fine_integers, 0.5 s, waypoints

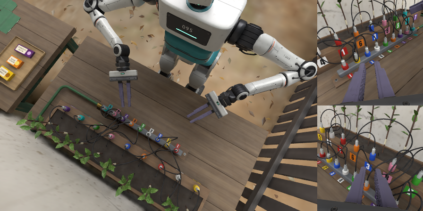R 533 -106 191, 77 50 -40, 55 -84 0, 20. L 425 207 152, 76 -50 -42, -55 -84 0, 20. Base. Camera 632 154 1040, -20 -13 -97, -50 86 -2
53304,-10637,19104,-22946,-6842,-15040,2044,42490,20680,15159,23108,-6890,14807,2044,0,0,0

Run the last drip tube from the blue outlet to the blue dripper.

52268,-11242,19304,-22959,-6864,-14999,2044,41468,21241,15559,23188,-6918,14841,2044,-3,1,-5
